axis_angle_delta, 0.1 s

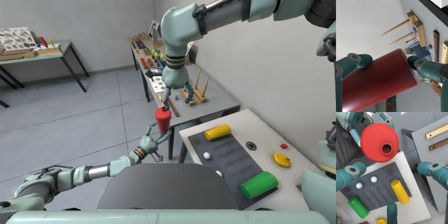R 450 -26 1131, 1 -2 -100, 82 -57 2, 84, tips 0 -50 146, 44 24 146, -44 25 146. L 432 21 940, 77 -64 1, -1 -2 -100, 59, tips 0 34 146, 34 -21 146, -33 -21 146. Base. Head 0 48. Camera 103 1 1444, 67 0 -75, 0 -100 0

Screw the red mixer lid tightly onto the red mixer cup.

right position: 0.1 -0.3 -0.1; rotation: -0.16 0.99 0.01 0.1; gripper: 8.3; thumb: 0.0 0.1 0.0; index: -0.1 0.0 0.0; middle: 0.0 0.0 0.0
left position: 0.1 0.0 0.0; rotation: 0.82 0.57 0.07 0.1; gripper: 4.4; thumb: 0.0 -1.1 -0.3; index: -3.5 0.9 -1.3; middle: 3.3 1.0 -1.3
base: 0.0 0.0 0.0
head: 0.1 0.0
